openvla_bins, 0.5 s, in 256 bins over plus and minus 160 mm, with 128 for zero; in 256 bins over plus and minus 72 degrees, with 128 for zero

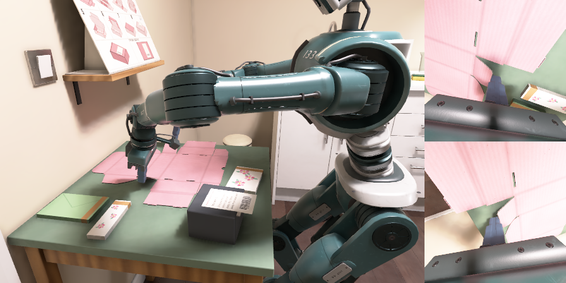R -152 -15 1104, -23 94 25, -22 20 -95, 0. L -208 108 806, -17 82 54, -12 53 -84, 0. Base. Camera 1217, -2 -93 -37

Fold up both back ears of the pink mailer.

122 127 94 118 126 112 0 133 103 151 132 142 115 0 128 128 128
